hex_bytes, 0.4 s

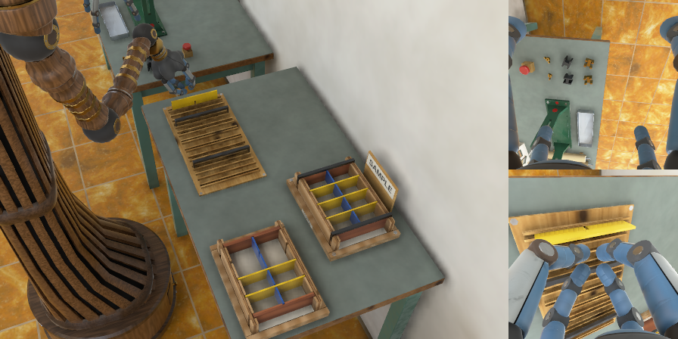R -252 1371 1604, 40 91 15, 85 -31 -42, 19, tips 0 -19 179, 19 0 179, 0 19 179, -19 0 178. L -538 1207 1837, 8 100 2, -35 4 -94, 195, tips 0 110 179, 110 0 179, 0 -110 179, -110 0 179. Base. Camera 1487, 0 76 66, 100 0 0

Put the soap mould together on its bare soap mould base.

80E7898B1800800800E6D8008008008008008008008008008008008008028047FD800800800000800800800800800800800800800800800800800800800
